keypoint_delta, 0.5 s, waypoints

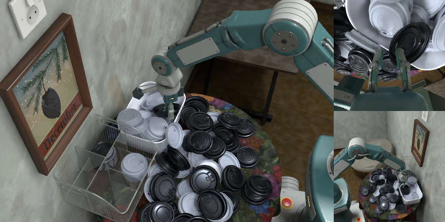R 3 999 778, 3 99 -13, -26 13 96, 22. Base. Camera 1121, 0 79 62, 100 1 0

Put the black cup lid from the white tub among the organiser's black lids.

R500500500495502521506496479
